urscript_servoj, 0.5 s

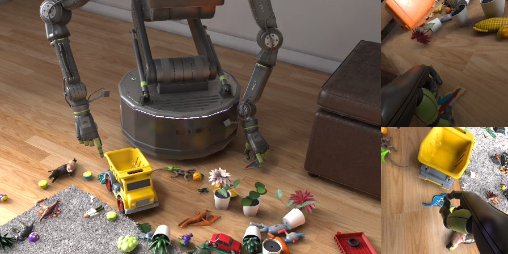R joints -18 54 -40 79 51 -15 11, 181 -376 111, -32 10 -94, 94 13 -30, 0, tips 33 78 94, 29 110 121, 5 40 64, -10 37 59, -22 37 54. L joints 20 22 -103 43 -34 -39 147, 300 239 14, 3 -3 -100, -97 -25 -2, 30, tips 16 -16 107, 16 -78 108, 6 -44 74, -10 -40 66, -21 -39 60. Torso joints 9. Camera 1688 -387 1119, -82 21 -53, 23 97 3
servoj([-0.3059, 0.9370, -0.6901, 1.3716, 0.8924, -0.2565, 0.1931]) # right
rq_move(255) # right
set_thumb([0.033, 0.078, 0.094]) # right
set_index([0.029, 0.110, 0.121]) # right
set_middle([0.005, 0.040, 0.064]) # right
set_ring([-0.010, 0.037, 0.059]) # right
set_little([-0.022, 0.037, 0.054]) # right
servoj([0.3418, 0.3779, -1.8040, 0.7548, -0.5957, -0.6805, 2.5616]) # left
rq_move(175) # left
set_thumb([0.016, -0.016, 0.107]) # left
set_index([0.016, -0.078, 0.108]) # left
set_middle([0.006, -0.044, 0.074]) # left
set_ring([-0.010, -0.040, 0.066]) # left
set_little([-0.021, -0.039, 0.060]) # left
set_torso([0.009])

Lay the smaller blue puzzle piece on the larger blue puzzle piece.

servoj([-0.3039, 0.9361, -0.6925, 1.3687, 0.8946, -0.2549, 0.1910]) # right
set_middle([0.005, 0.041, 0.063]) # right
set_little([-0.021, 0.037, 0.054]) # right
servoj([0.3943, 0.3275, -2.0048, 0.6886, -0.5238, -0.6883, 2.6882]) # left
set_thumb([0.016, -0.015, 0.107]) # left
set_middle([0.006, -0.044, 0.075]) # left
set_ring([-0.010, -0.040, 0.067]) # left
